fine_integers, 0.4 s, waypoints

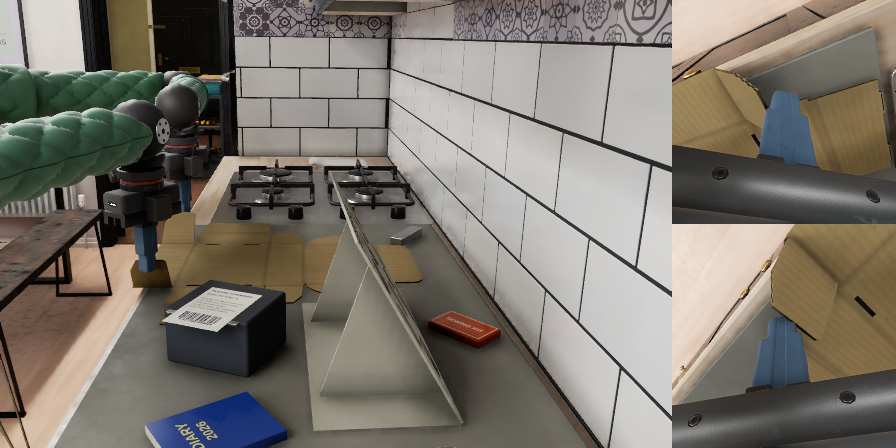R 583 -227 71, 0 -1 -100, 59 81 -1, 0. L 582 103 69, 0 1 -100, 58 82 1, 0. Base. Camera 826 -1185 414, 5 96 -28, 100 -5 1
58336,-22737,7054,-9665,-29883,136,0,58178,10343,6949,-9549,-29923,-107,0,0,0,0

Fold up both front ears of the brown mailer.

58405,-16632,7465,-9533,-29947,-80,0,58213,4168,7408,-9389,-30030,-68,31,1,-10,-5
